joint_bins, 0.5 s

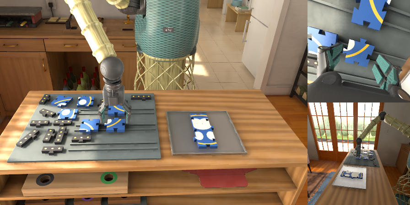R joints 123 27 29 100 -59 -46 40, 763 -215 59, 0 0 -100, -7 100 0, 93. Torso joints 682. Base. Camera 1680 -42 725, -85 -1 -53, -3 100 2

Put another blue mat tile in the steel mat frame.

127 130 127 128 128 129 124 212 128 128 128 128
